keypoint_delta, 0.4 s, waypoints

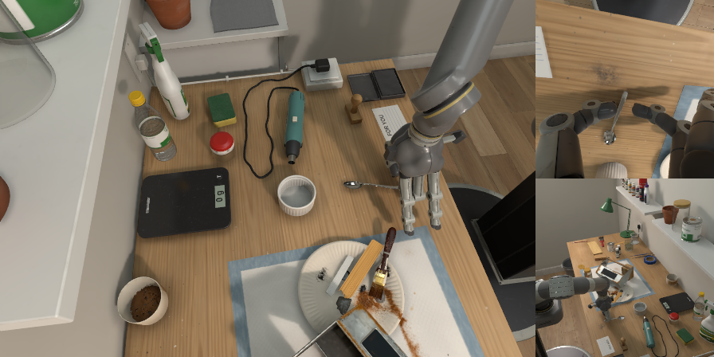R 271 709 407, 0 100 -1, 20 0 -98, 22, tips 0 -24 158, 30 123 159, 0 21 160, -30 123 159. Camera 742, -5 86 51, 100 5 0

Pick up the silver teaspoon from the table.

R499509501494500504505500498t500499500i500503498m500500499r500503498
